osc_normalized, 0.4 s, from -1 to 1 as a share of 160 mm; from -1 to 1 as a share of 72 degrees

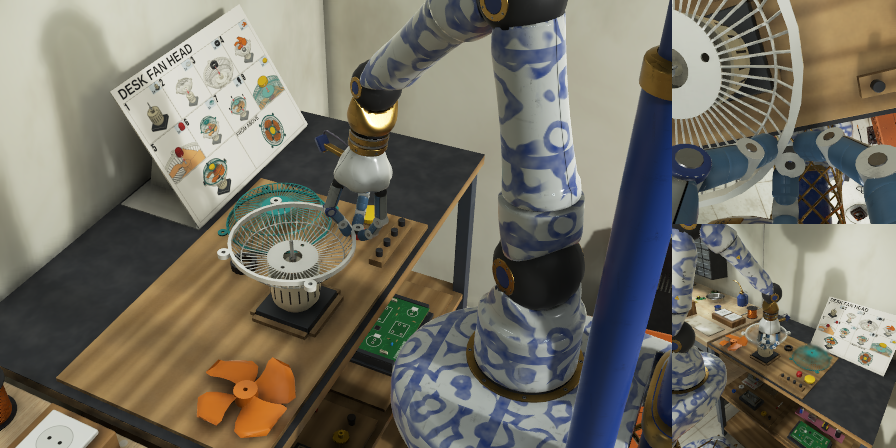R 379 -116 148, 11 11 -99, -71 -69 -16, 13, tips 0 -12 145, 13 8 146, -13 9 146. Base. Camera -107 801 960, 39 -69 -61, -88 -47 -4

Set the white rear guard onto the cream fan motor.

[0.002, 0.005, -0.052, -0.009, 0.016, 0.001, 0.79, 0.000, -0.005, 0.011, 0.000, 0.000, 0.000, 0.003, -0.002, -0.007, 0.000, 0.000, 0.000]
